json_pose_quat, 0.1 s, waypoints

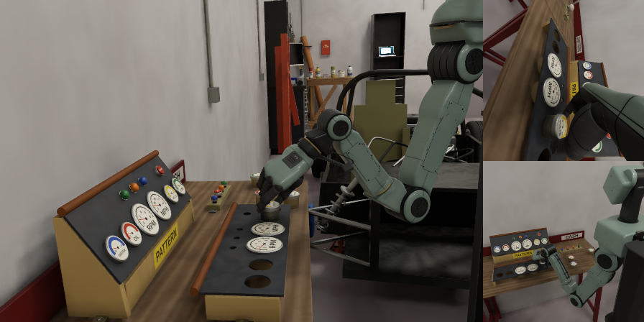R 608 164 93, 41 -40 -82, 69 73 -1, 31, tips 19 20 149, 19 87 150, 8 54 76, -13 52 67. Base. Camera 629 1192 450, 5 -97 -23, -100 -3 -5
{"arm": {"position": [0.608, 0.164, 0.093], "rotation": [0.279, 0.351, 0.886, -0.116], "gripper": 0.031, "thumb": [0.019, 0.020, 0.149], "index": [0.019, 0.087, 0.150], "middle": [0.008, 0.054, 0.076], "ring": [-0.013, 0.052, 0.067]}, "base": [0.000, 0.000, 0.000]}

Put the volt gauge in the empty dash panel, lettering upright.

{"arm": {"position": [0.608, 0.163, 0.089], "rotation": [0.281, 0.357, 0.883, -0.116], "gripper": 0.016, "thumb": [0.020, 0.038, 0.146], "index": [0.022, 0.070, 0.146], "middle": [0.008, 0.053, 0.076], "ring": [-0.013, 0.051, 0.068]}}
